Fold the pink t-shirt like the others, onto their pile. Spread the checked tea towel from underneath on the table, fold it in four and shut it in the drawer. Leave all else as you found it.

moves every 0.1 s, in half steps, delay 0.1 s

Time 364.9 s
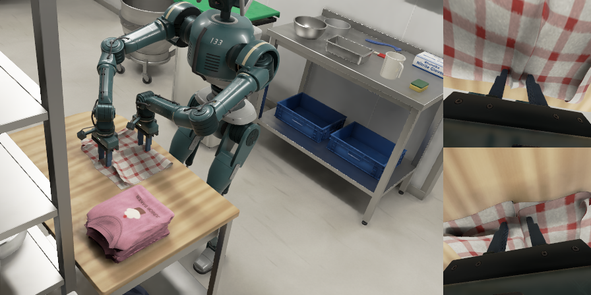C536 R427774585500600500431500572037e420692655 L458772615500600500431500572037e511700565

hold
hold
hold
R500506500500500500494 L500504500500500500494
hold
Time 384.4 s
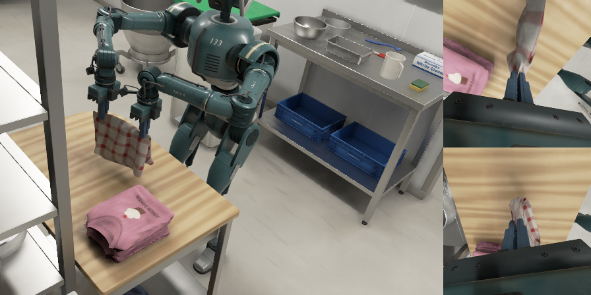C536 R426723582494600495554508584003e415663659 L462722560495600494554508584003e538674545

R507504485491526505500 L484504452491526505500
R507504480489524506500 L482504451489524506500
R506504483491520504500 L485506461491520505500
R504504488493514503500 L489504472493514505500
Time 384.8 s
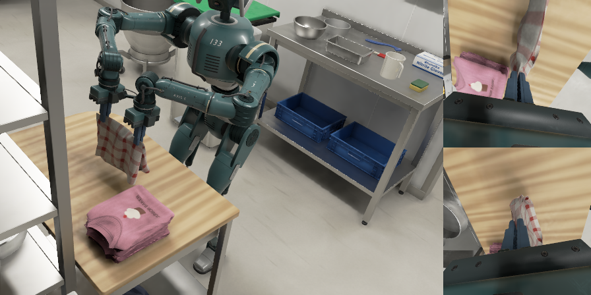C536 R428724579489599490568515572003e416664658 L459722550489599489568515572003e539674545

R502502493496508501500 L494502485
L499500496498502501500
hold
hold
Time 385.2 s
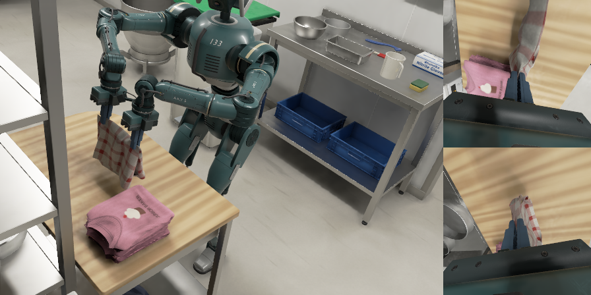C536 R428724578488599488571517568003e416664657 L458723547487598488571517568003e539675545

hold
hold
hold
hold
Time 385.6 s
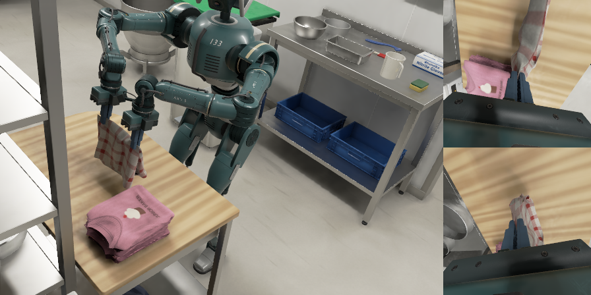C536 R428724578488599488571517568003e416664657 L458723547488598488571517568003e539675545

hold
hold
hold
hold
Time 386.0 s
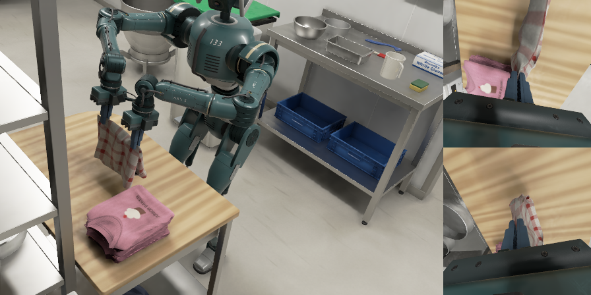C536 R428724578488599488571517568003e416664657 L458723547488598488571517568003e539675545

R500502500 L500502500
R500508500 L500508500
R501518502 L500518500
R503528501 L501528502
